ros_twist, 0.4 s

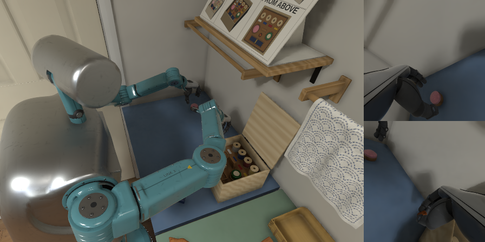R 648 70 95, 1 0 -100, 98 22 1, 9, tips 16 36 123, 21 58 125, 4 62 125. L 651 347 107, 13 5 -99, -94 -32 -14, 61, tips 15 -9 124, 21 -85 125, 4 -85 125. Base. Camera 164 -501 807, 33 67 -67, 90 -43 2

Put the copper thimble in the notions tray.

right_twist: {linear: {x: -0.023, y: -0.026, z: 0.113}, angular: {x: 0.00, y: 0.02, z: 0.34}}
right_gripper: {position: 0.000}
right_thumb: {thumb_x: 0.000, thumb_y: 0.000, thumb_z: 0.000}
right_index: {index_x: 0.000, index_y: 0.000, index_z: 0.000}
right_middle: {middle_x: 0.000, middle_y: 0.000, middle_z: 0.000}
left_twist: {linear: {x: 0.000, y: 0.000, z: 0.000}, angular: {x: 0.00, y: 0.00, z: 0.00}}
left_gripper: {position: 0.062}
left_thumb: {thumb_x: 0.000, thumb_y: 0.000, thumb_z: 0.000}
left_index: {index_x: 0.000, index_y: 0.000, index_z: 0.000}
left_middle: {middle_x: 0.000, middle_y: 0.000, middle_z: 0.000}
cmd_vel: {linear: {x: 0.000, y: 0.000}, angular: {z: 0.000}}
